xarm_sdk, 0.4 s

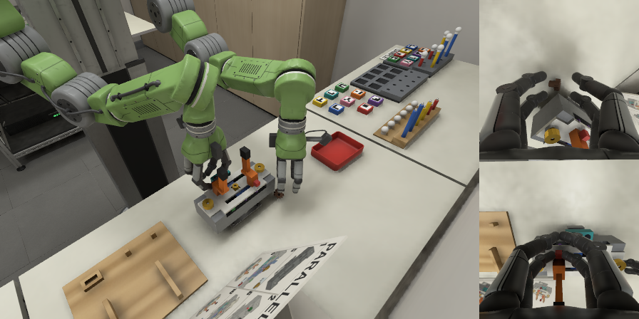R 467 10 107, -5 0 -100, -2 100 0, 0, tips 18 -5 146, 18 8 146, -18 11 147, -18 -14 147. L 578 167 61, 12 -13 -98, 68 -71 17, 38, tips 18 27 146, 18 -27 147, -18 -27 146, -18 27 146. Base. Camera 857 -203 582, -56 45 -69, 66 75 -6
right.set_servo_cartesian([466.6, 9.6, 107.2, -179.9, -2.8, -179.0])
right.set_gripper_position(0)
right.move_thumb(18.3, -5.3, 146.1)
right.move_index(18.4, 7.6, 146.1)
right.move_middle(-18.4, 11.0, 146.6)
right.move_ring(-18.4, -13.6, 146.6)
left.set_servo_cartesian([577.6, 167.1, 60.7, 170.0, 0.1, 44.0])
left.set_gripper_position(258)
left.move_thumb(18.1, 27.1, 146.3)
left.move_index(18.4, -27.3, 146.7)
left.move_middle(-18.4, -26.8, 146.4)
left.move_ring(-18.4, 27.0, 146.4)
base.move(0.0, 0.0, 0.0)

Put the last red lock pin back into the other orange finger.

right.set_servo_cartesian([464.7, 9.6, 104.1, -180.0, -2.1, -179.0])
right.set_gripper_position(2)
right.move_thumb(18.3, -2.8, 145.0)
right.move_index(18.4, 3.8, 144.4)
right.move_middle(-18.4, 5.6, 145.1)
right.move_ring(-18.4, -8.5, 145.1)
left.set_servo_cartesian([577.5, 166.9, 60.8, 170.0, 0.1, 44.0])
left.set_gripper_position(260)
left.move_thumb(18.1, 27.0, 146.3)
left.move_index(18.4, -27.8, 146.7)
left.move_middle(-18.4, -26.9, 146.3)
left.move_ring(-18.4, 27.6, 147.0)
base.move(0.0, -0.2, 0.0)
